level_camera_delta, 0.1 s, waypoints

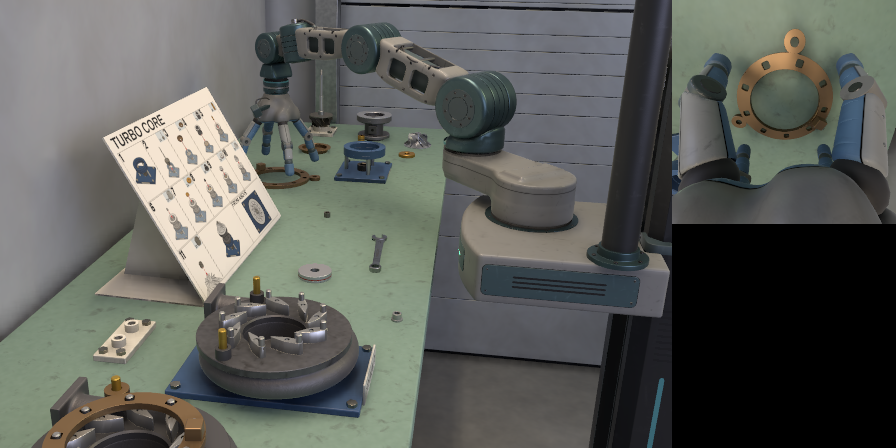R -135 504 1773, 0 100 0, -37 0 93, 160, tips 0 -94 157, 94 0 157, 0 94 157, -94 0 158. Base. Camera 555, 0 35 94, 100 -1 0

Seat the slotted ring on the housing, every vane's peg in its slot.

R499516501500499500500t500500500i500500500m500500500r501500500 B500500500
